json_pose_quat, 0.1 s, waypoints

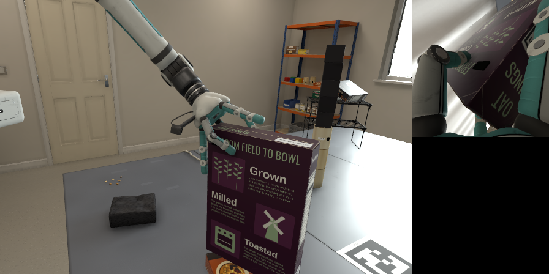R 701 299 405, 72 -27 -64, 35 94 0, 60, tips 0 -38 146, 106 -34 135, 21 31 146, -22 31 146, -98 -32 141. Camera 773 -269 607, -25 92 -31, 96 27 2
{"arm": {"position": [0.701, 0.299, 0.405], "rotation": [0.420, 0.161, 0.890, -0.077], "gripper": 0.060, "thumb": [0.000, -0.038, 0.146], "index": [0.106, -0.034, 0.135], "middle": [0.021, 0.031, 0.146], "ring": [-0.022, 0.031, 0.146], "little": [-0.098, -0.032, 0.141]}}

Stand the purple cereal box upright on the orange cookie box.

{"arm": {"position": [0.701, 0.303, 0.396], "rotation": [0.420, 0.163, 0.889, -0.079], "gripper": 0.046, "thumb": [0.000, -0.007, 0.131], "index": [0.099, -0.033, 0.140], "middle": [0.010, 0.005, 0.134], "ring": [-0.010, 0.005, 0.134], "little": [-0.099, -0.033, 0.141]}}
